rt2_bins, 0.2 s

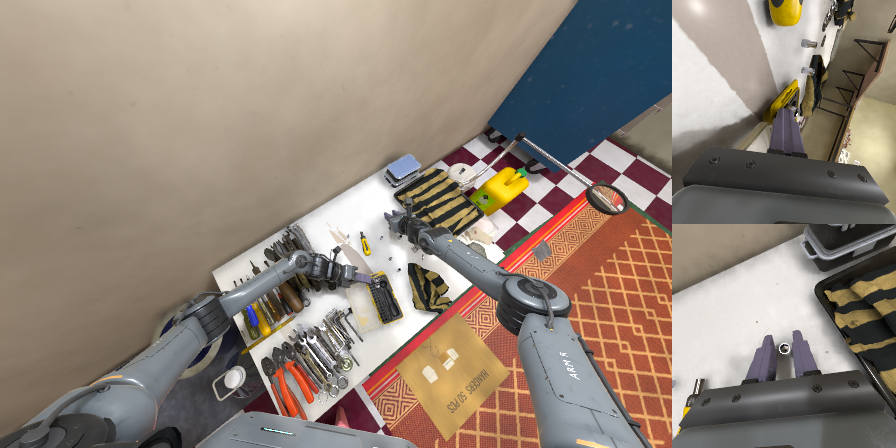R 672 -159 37, 63 32 -71, 45 -89 0, 26. L 390 -85 35, 2 -88 -48, 1 -48 88, 0. Base. Camera 220 8 882, 41 6 -91, 14 -99 0

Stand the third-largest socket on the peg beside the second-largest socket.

0 128 128 127 128 128 128 185 128 128 128 128 128 128 255 128 128 128
